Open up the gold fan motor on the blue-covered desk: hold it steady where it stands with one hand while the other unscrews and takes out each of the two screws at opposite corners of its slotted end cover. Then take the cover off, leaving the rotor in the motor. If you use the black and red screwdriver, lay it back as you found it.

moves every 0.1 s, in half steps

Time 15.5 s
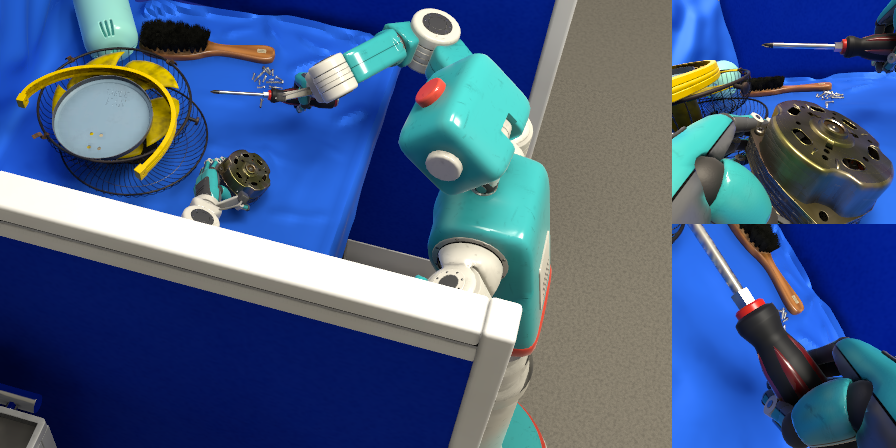C554 R499842562484598492478504597000t511527578i513537580m503532578r493533578l482542571e552815576 L474850529557563553549526417063t509516576i513428580m503428582r491428579l481434569e507838467

R520488448471514497500e486480492
R519486444469518495500l500494499e486480490 Le498498502
R518484438464518494500e486476488 Lm500504501
R517482434461520495500e488474488
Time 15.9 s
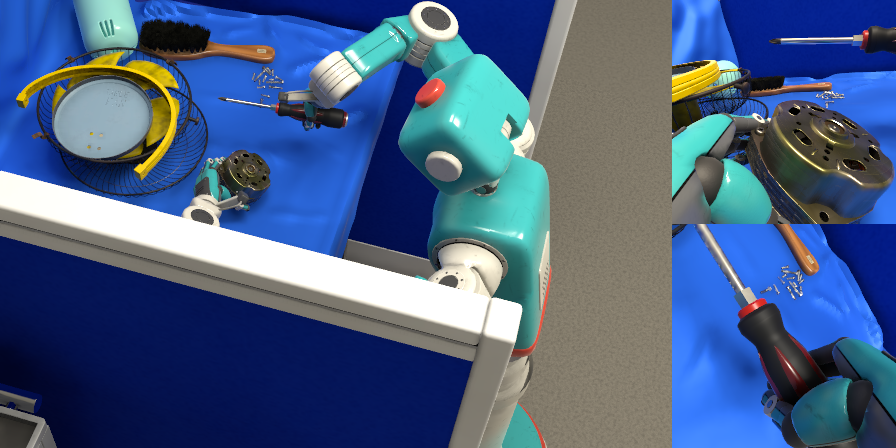C554 R503839549485594470491529595000t511527578i513537580m503532577r492532577l481541572e550810574 L474850529557563553549526417063t509516576i513428581m503428582r491428579l481434569e507839467

R515478433456522493500l501494499e490472488 L510500496
R513474431454524494500e488482488
R510470429452526494500e486490488
R507466432448526493500
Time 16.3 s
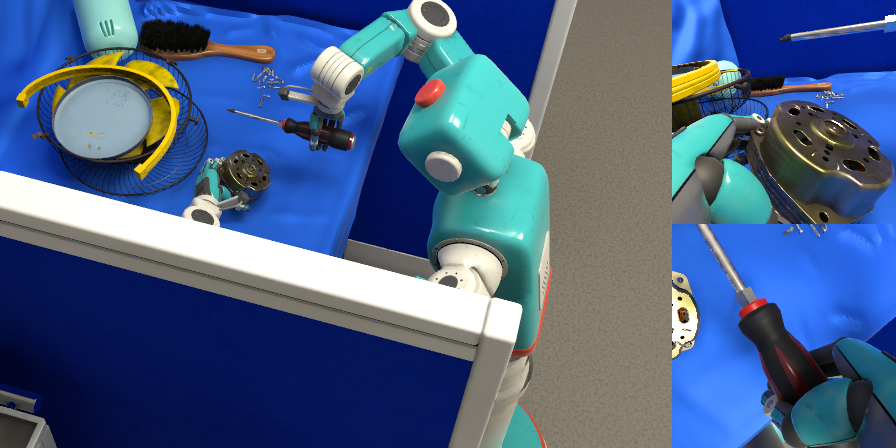C554 R505834534481581444509558581000t511527578i513537580m503532577r492532577l481540572e548806572 L474850529557563553550526417063t509516576i513428581m503428582r491428579l481434569e507839467

R501464437446526493500
R498460441444528491500l501494498
R495458446444530491500
R490458453442530492500 Li501505502
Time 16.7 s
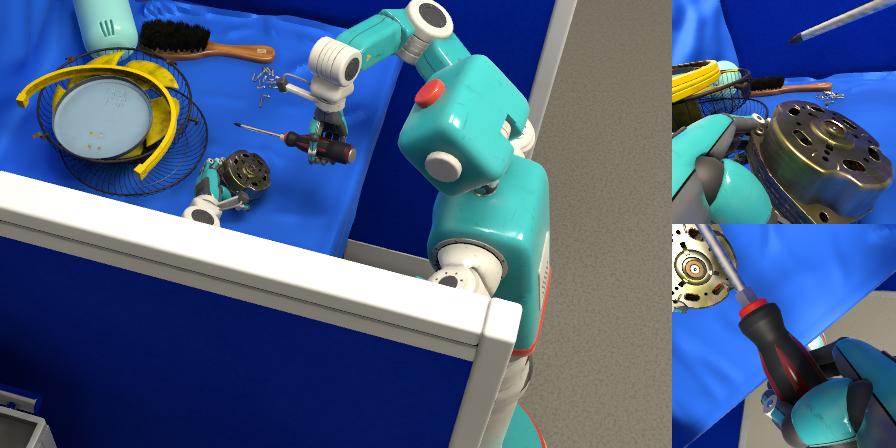C554 R504825521471554421527584548000t511527578i513537580m503532577r492531577l481539572e547806571 L474850529557563553550526417063t509516576i513428581m503428582r491428579l481434569e507839467

R485456460442530492500
R483456470442530494500
R482458479442530494500 Li500506502
R480462487442530492500 Lt500499501
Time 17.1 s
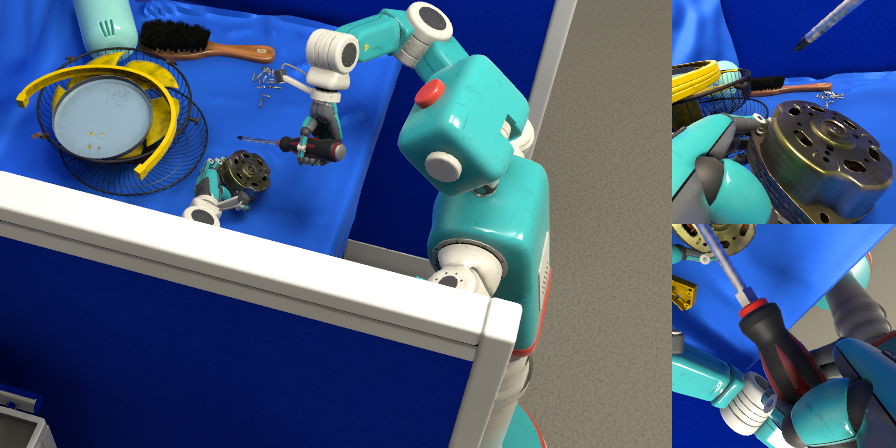C554 R500815514454520413538592501000t511527578i513537580m503532577r492531576l481539571e547810573 L474850529557563553550526417063t509516576i514428581m503428582r491428579l481434569e507839467

R479464493444528491500 Lt500497502i499507502
R478466502444528493500 Lt500496502i499507502m500505501
R479470508446528493500 Lt501496502
R478476516448528493500m500498499r500498499 Li500508502
